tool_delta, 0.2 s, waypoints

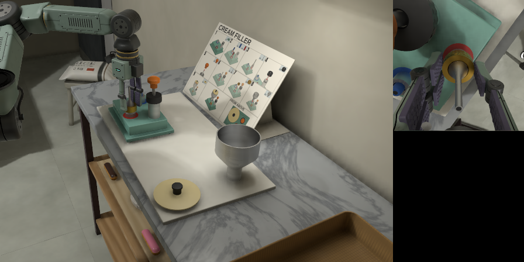R -184 555 1053, -1 100 -1, -56 -1 -83, 40. Camera 664, 2 53 85, 100 -5 0

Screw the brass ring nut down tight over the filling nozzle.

R500500505500500500496
